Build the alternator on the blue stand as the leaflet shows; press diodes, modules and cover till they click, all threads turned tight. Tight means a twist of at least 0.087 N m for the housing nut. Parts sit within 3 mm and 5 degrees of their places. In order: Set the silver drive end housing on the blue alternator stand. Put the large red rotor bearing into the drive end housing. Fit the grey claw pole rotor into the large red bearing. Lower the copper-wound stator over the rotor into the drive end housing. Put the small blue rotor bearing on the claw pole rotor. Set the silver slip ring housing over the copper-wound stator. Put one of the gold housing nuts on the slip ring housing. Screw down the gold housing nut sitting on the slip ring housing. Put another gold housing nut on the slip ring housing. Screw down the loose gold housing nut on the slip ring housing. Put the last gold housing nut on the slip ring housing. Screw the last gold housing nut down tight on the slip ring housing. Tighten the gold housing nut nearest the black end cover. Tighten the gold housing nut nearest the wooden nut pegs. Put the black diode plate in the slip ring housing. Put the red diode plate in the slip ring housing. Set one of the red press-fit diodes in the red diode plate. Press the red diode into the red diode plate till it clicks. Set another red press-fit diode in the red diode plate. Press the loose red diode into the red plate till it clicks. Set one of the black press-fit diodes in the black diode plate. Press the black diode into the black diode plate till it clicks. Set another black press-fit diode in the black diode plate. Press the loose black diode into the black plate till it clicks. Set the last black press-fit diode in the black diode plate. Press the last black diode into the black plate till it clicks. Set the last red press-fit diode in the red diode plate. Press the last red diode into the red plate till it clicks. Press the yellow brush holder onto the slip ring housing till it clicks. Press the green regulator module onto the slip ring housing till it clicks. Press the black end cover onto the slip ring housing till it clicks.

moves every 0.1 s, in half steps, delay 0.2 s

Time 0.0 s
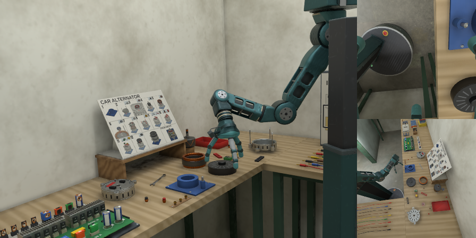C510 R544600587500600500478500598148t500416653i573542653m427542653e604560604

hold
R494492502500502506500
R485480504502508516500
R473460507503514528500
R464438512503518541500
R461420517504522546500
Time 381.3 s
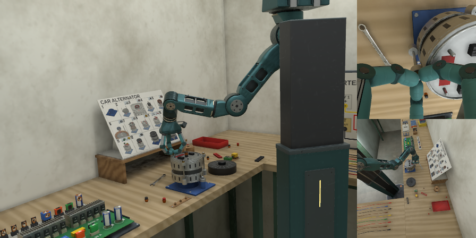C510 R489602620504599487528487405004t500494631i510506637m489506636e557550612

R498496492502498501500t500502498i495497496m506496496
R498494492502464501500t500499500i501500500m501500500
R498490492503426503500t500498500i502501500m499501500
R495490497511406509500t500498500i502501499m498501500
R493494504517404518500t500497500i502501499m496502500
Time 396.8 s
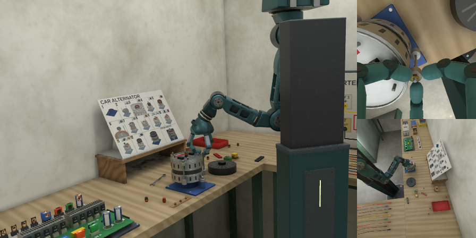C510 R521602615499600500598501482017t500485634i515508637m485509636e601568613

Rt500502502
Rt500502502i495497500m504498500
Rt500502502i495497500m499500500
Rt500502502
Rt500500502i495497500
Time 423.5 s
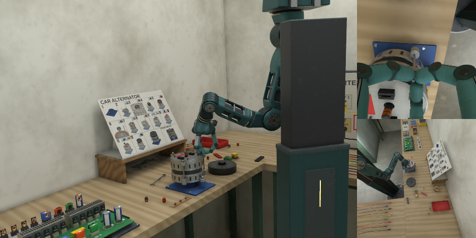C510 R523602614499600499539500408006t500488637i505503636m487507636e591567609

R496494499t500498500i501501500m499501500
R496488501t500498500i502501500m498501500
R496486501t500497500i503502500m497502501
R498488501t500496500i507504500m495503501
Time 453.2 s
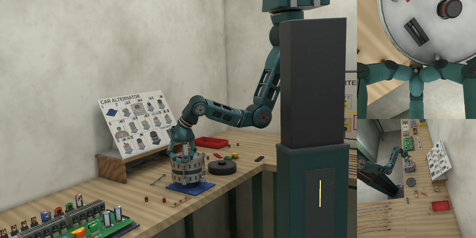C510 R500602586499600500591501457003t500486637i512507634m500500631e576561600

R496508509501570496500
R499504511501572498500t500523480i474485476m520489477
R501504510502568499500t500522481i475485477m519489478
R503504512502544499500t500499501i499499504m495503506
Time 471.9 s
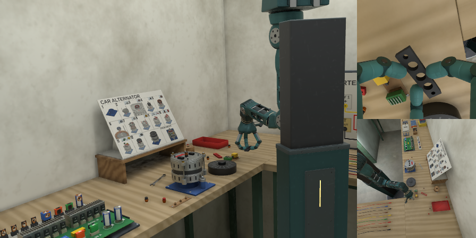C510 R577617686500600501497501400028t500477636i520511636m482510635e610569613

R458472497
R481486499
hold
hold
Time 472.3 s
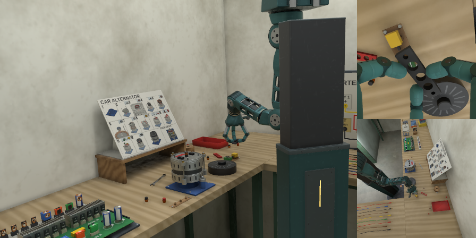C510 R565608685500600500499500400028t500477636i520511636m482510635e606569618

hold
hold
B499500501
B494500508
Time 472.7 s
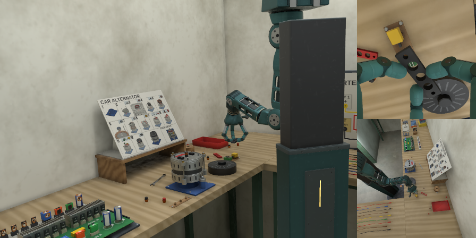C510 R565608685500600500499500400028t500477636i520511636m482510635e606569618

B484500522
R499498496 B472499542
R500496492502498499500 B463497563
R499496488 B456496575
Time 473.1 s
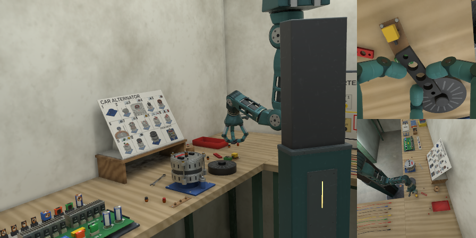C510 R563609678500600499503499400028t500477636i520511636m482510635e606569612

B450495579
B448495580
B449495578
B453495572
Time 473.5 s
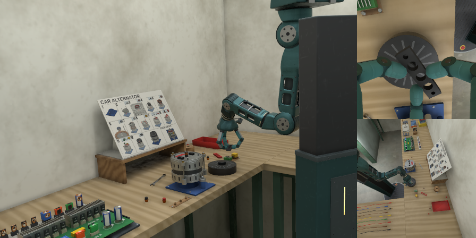C510 R551608644501600500525500403028t500477636i520511636m482510635e607569590

B459495562
B467496548
B477497531
R498502507 B489497514
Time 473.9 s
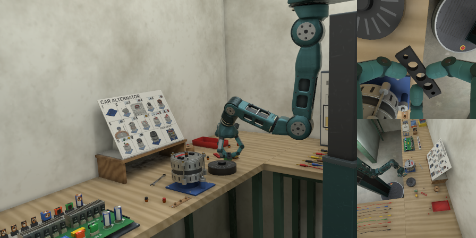C510 R548608613500600501542500409028t500477636i520511636m482510635e612569571

R498502509498502501500
hold
hold
hold
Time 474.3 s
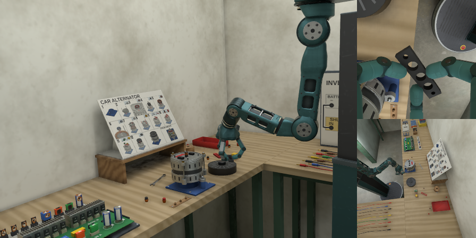C510 R548608610500600500544500410028t500477636i520511636m482510635e613569568

hold
hold
hold
hold
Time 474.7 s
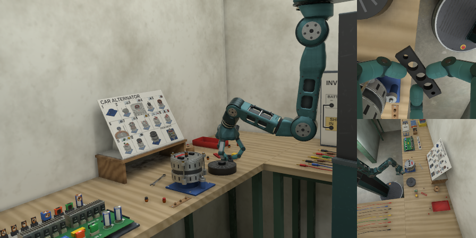C510 R548608610500600500544500410028t500477636i520511636m482510635e613569568

hold
R491482498500504500500 B500500500
R478462494500510500500
R447456489500524500500
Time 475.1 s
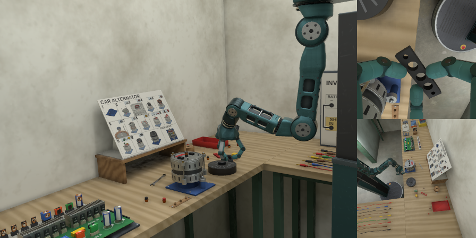C510 R547607610500600500543500410028t500477636i520511636m482510635e612569569

R418460487500538500500
R398470484500546500500
R391480482499550498500
R395488481499548498500
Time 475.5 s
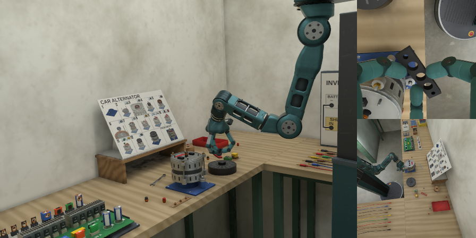C510 R531599607500600500519500402028t500477636i520511636m482510635e594565573

R406490482500544500500
R432494485501534502500
R457498493501522502500
R481500497
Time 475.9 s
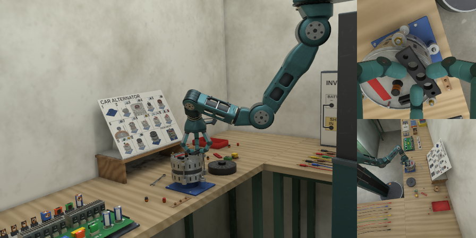C510 R511597603501600500486500401028t500477636i520511636m482510635e572554574

hold
R500500500500500500500
R500500500
hold
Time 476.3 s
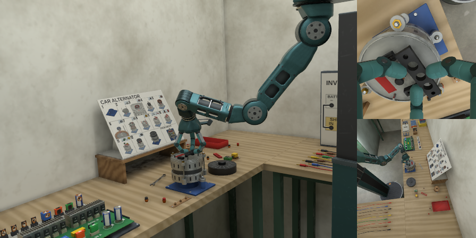C510 R509597603500600500482500402028t500477636i520511636m482510635e569552574

hold
R502506501498506499500
R502512501498510499500
R502514501498508499500
R500514500
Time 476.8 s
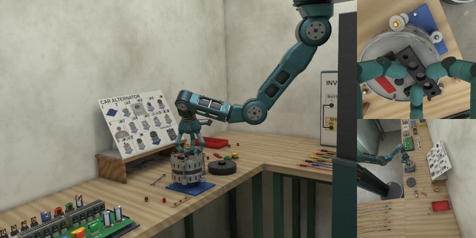C510 R509598603501600499479499402028t500477636i520511636m482510635e569551575

R500514500
R499514498
Rt500502500m502499500
R500506500i496497498
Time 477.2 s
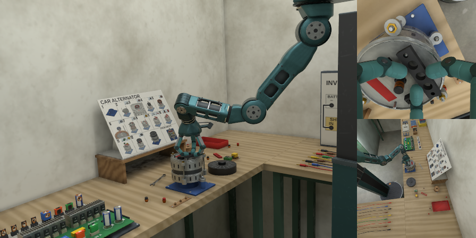C510 R509601603501600498477499403027t500478635i520511636m482510635e569551575

Rt500502500i495497498m503498499
hold
hold
R499502498t500499501i497498499m500500499
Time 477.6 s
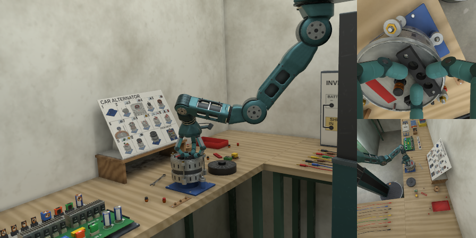C510 R509601603501600499477499403026t500478635i520511636m483510635e569551575

R499500498t500496502i501501500m495503501
Rt500494501i504503500m492504501
Rt500493501i505503500
Rt500494501m494504501
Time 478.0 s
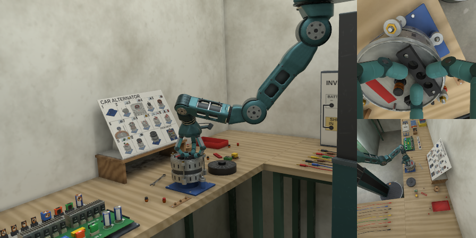C510 R509601603501600499477499403029t500477635i520512636m482511635e569551575

R501500502t500495502m495503502
R499492502m495503502
R499482502
R498470501t500496501i498499499m501499500
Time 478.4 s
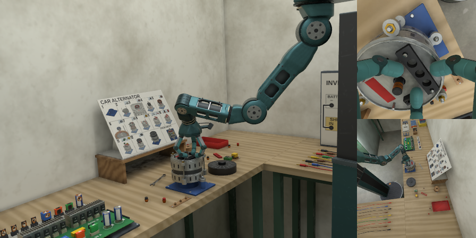C510 R509600603501600499477499403041t500471636i525514636m476514636e569551575

R502462499t500501500i499500500m501499500
R502462499t500502499m502499500
R502468499
R500482500t500502499
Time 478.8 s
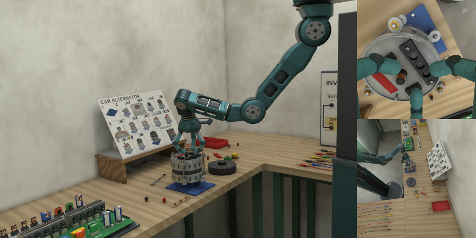C510 R509594603501600498477499403042t500469637i524514636m475515637e567551575

hold
hold
hold
R514494513500488500500t500498500i503502500m498501500
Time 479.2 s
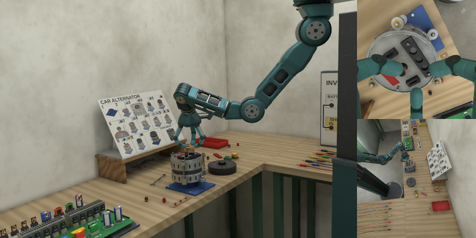C510 R509590603501600498477499403040t500471636i524514636m475514637e567550575

R530488525501474502500
R550484540501456502500i502501500
R567480554501442502500
R572478559501436502500
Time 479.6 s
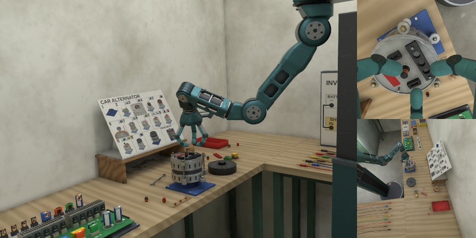C510 R513589606501600499490499400044t500470636i526515636m474515637e573555577

R569478556502440501500
R553484542502454501500
R532490527502470499500
R514496513499484498500
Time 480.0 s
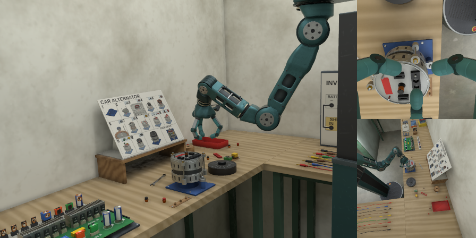C510 R528584619499600500534500406045t500470636i527515636m473515637e587561580

hold
R500500500500500500500
hold
hold
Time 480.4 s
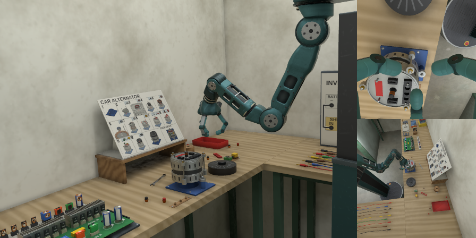C510 R531583621500600500544500410045t500470636i527515636m473515637e588561581

B507500504
B518500512
B531501522
B542501531
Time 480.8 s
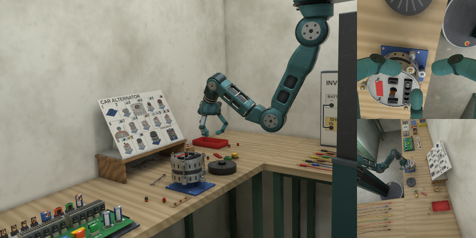C510 R530583622500600500544500410045t500470636i527515636m473515637e586562583

B551502536
R493504504 B558502540
B562503543
B564503544
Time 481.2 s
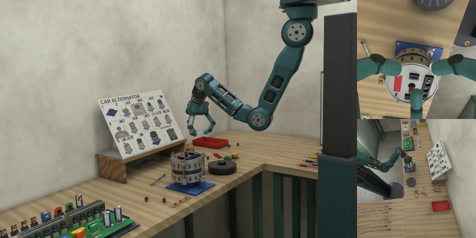C510 R511583628500600500552500415045t500470636i527515636m473515637e570561595

B563503542
B559503538
B553502535
B545502528
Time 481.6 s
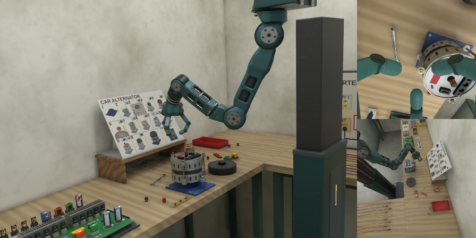C510 R484583633500600500563500422045t500470636i527515636m473515637e547561608

R505498496 B534501521
B522501513
R508496498 B509501505
B501501496
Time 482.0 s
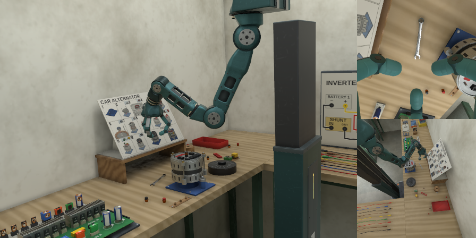C510 R466584635500600500569499427045t500470636i527515636m473515637e533561614

B499501485
B500501475
B500501464
B500501455
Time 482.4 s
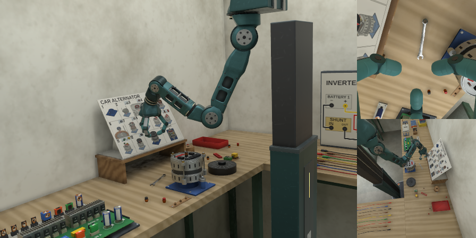C510 R467583637500600500567500426045t500470636i527515636m473515637e534561616

R499502504 B500501446
B500501439
B500501433
B500501428
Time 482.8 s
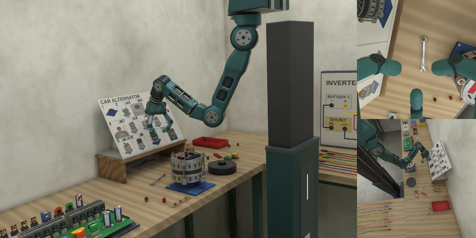C510 R474584655500600500556500417045t500470636i527515636m473515637e537562624

B500501424
B501501421
R501500502 B501501421
B500501421
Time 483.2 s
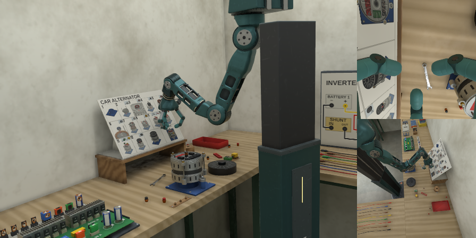C510 R490583677500600500536500407045t500470636i527515636m473515637e545562633

B500501423
B501501427
B501501432
B500501437
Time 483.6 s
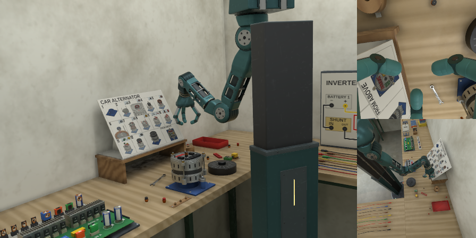C510 R512583697500600500513500401045t500470636i527515636m473515637e554562641

R498500499 B500501445
B501501455
B501501464
B501501473
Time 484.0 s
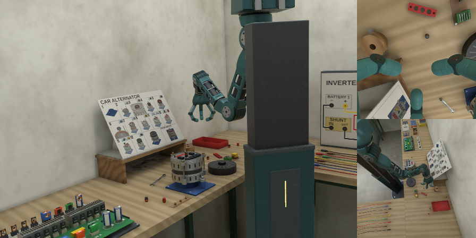C510 R531583708500600500495500400045t500470636i527515636m473515637e562562646

R498500501 B500501484
B500501494
R498500499
R498500499
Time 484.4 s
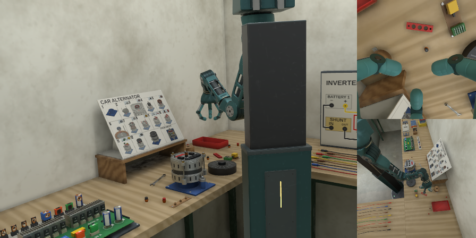C510 R539583712500600500488500401045t500470636i527515636m473515637e565562647

hold
hold
hold
R502514499500512500500 B500500500
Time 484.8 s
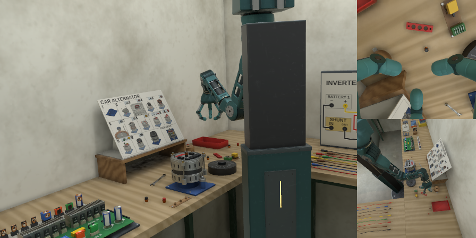C510 R538583712500600500488500401045t500470636i527515636m473515637e565562647

R506530500500528500500
R508548500500544500500
R510562499500556500500
R513568501500562500500
